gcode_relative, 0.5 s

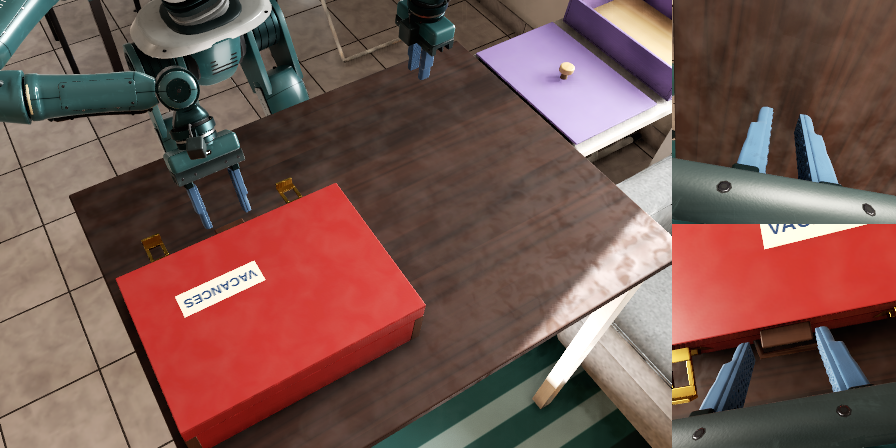R 452 -211 115, 56 -3 -83, -5 -100 0, 57. L 367 247 139, 0 0 -100, 100 -2 0, 22. Base. Camera 1062 -401 924, -49 33 -81, 55 83 0

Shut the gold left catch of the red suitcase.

T1 G91 G1 X-16.8 Y28.4 Z16.6 A-0.2 B2.2 C-0.1 S33.5
